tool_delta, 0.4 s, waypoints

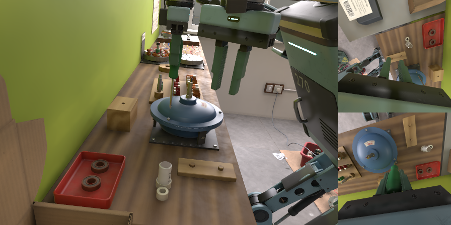R 27 142 636, 0 100 -1, -7 -1 -100, 27. L 108 129 416, -1 100 1, -84 -1 55, 22. Base. Camera 387, 4 42 91, 100 -9 0

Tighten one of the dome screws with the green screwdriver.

R500500513500500533473 L500500500
